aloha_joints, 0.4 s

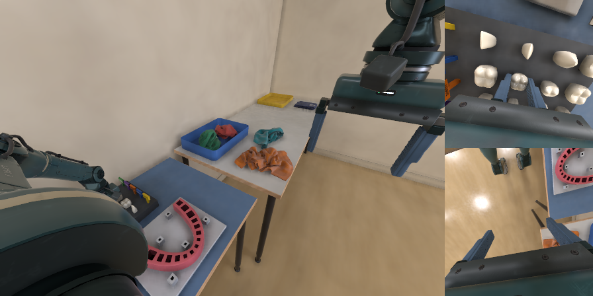R joints 125 11 -94 80 -56 98 -109, 417 6 493, 0 0 -100, 0 100 0, 110. L joints 23 95 -79 69 125 -42 51, 196 688 55, 0 -1 -100, -100 -5 0, 32. Torso joints 435. Base. Camera 103 52 646, 70 49 -52, 58 -82 0
[0.394, 1.661, -1.381, 1.203, 2.179, -0.735, 0.891, 0.29, 2.187, 0.187, -1.646, 1.397, -0.980, 1.714, -1.911, 1.00, 0.435, 0.000, 0.000, 0.000]

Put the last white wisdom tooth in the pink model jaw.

[0.408, 1.774, -1.339, 1.302, 2.156, -0.791, 0.927, 0.27, 2.187, 0.187, -1.646, 1.398, -0.980, 1.714, -1.911, 1.00, 0.435, 0.000, 0.000, 0.000]
